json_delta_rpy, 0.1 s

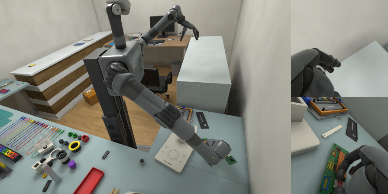R 560 -183 12, 0 2 -100, 0 100 2, 4, tips 17 32 108, 25 60 109, 6 45 63, -14 43 56. L 428 456 525, 0 0 -100, -100 0 0, 96, tips 17 13 122, 29 -106 123, 6 -107 125, -18 -107 121. Base. Camera 386 -788 877, -24 78 -58, 97 20 -12

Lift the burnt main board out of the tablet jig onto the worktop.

{"right": {"position": {"x": 0.0, "y": 0.0, "z": -1.4}, "rotation": {"roll": 0.2, "pitch": 0.2, "yaw": 0.0}, "grip": 0.00}}
